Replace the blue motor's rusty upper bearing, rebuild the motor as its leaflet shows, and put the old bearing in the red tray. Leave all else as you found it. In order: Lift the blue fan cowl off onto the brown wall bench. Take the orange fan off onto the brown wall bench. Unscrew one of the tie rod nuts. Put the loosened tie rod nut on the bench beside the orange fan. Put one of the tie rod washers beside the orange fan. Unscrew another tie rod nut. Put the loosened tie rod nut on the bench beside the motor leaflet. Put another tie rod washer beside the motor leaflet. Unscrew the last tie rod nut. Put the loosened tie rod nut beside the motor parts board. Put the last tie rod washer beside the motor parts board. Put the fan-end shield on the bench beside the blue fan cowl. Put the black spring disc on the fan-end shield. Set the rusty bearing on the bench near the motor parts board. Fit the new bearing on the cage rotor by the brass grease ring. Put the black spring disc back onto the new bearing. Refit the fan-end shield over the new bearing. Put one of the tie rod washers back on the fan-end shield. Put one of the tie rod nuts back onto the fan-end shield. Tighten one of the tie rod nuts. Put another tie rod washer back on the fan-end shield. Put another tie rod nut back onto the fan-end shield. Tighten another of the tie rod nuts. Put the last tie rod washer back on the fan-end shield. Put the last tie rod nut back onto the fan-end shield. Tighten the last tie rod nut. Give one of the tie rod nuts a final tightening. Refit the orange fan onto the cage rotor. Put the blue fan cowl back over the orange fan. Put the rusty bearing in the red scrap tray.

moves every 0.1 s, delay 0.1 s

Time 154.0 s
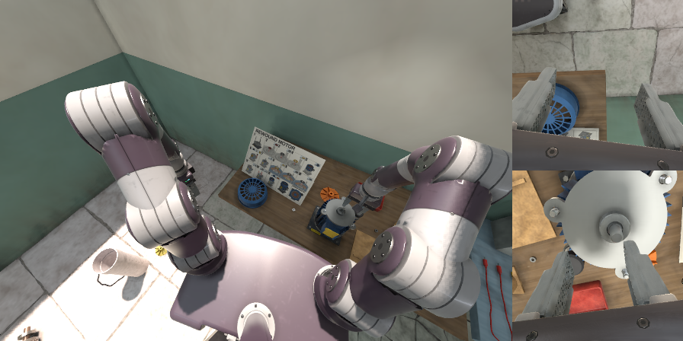C555 R597672324501600500418501557051e578556292 L431659339500600500427500569080e448543305

R494521500 L501499499
R498522500
R499520499
R500515498
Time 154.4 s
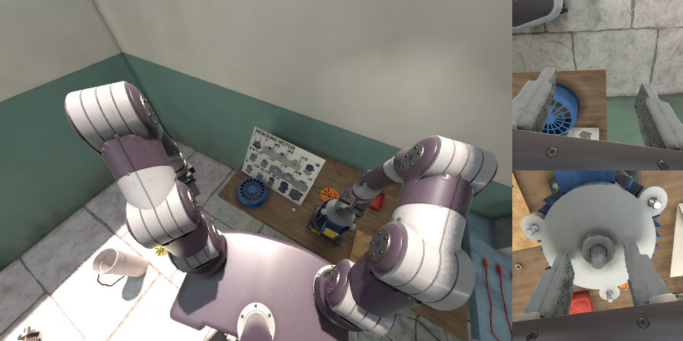C555 R593680325501600500415501553051e578561296 L431659339500600500427500569080e448543305

R500508499
R500503499
R500500499500500500477
hold
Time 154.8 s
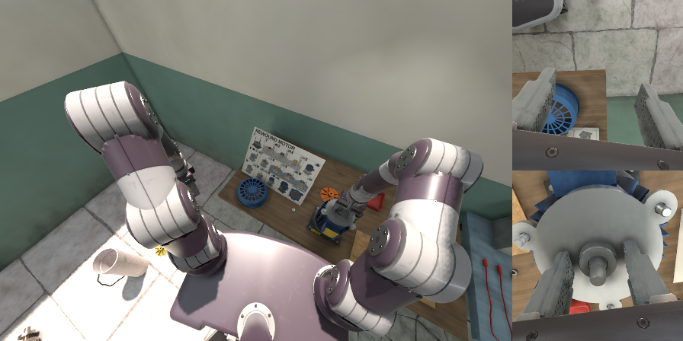C555 R593684325501600500415500553051e579564299 L431659339500600500427500569080e448543305

hold
hold
hold
R500499499500500500490
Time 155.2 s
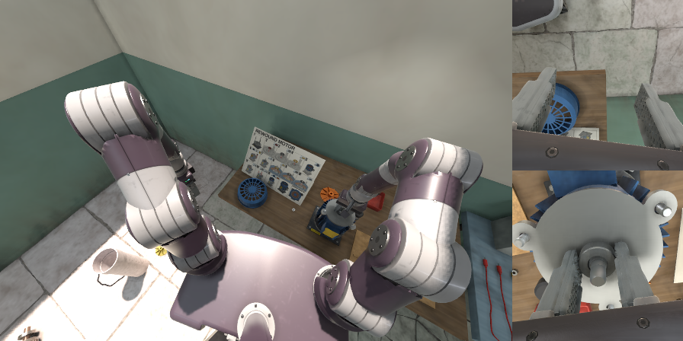C555 R593684325501600500415501553035e579564299 L431659339500600500427500569080e448543305

hold
hold
R500495499
R500490499
R500484499
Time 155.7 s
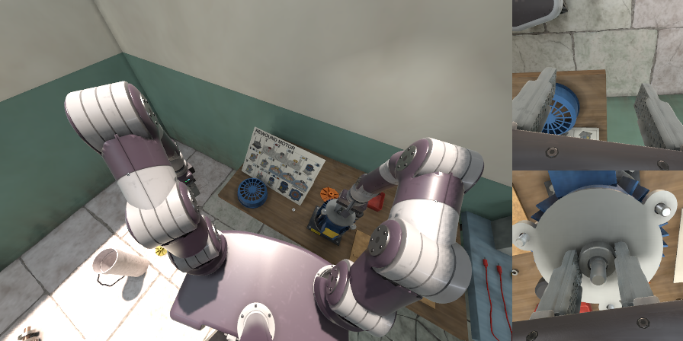C555 R593683324501600500415501553035e579564298 L431659339500600500427500569080e448543305

R500480499
R499475499
R499473499
R499471499500499500500
